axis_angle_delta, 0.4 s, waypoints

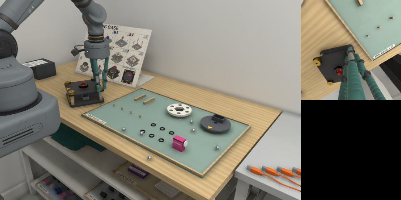R 501 195 873, 0 0 -100, 7 -100 0, 24. Camera -171 -648 1319, 69 58 -43, 64 -77 1

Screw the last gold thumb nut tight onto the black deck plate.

position: 0.0 0.1 -0.1; rotation: 0.00 0.00 -1.00 48.4; gripper: 1.9
